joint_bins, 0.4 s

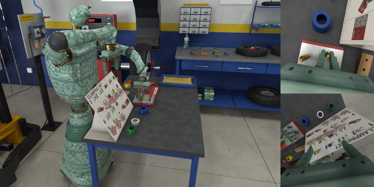R joints 136 51 -111 119 -97 108 -136, 380 -220 339, 0 0 -100, -26 -97 0, 95. L joints 77 24 -92 84 104 -69 -12, 496 27 52, 1 -37 -93, -100 -2 -1, 15. Torso joints 369. Base. Camera 818 -1324 723, -21 88 -41, 97 23 -1

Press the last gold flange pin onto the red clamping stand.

128 128 128 127 128 128 128 220 126 128 128 127 126 130 126 79 128 128 128 128
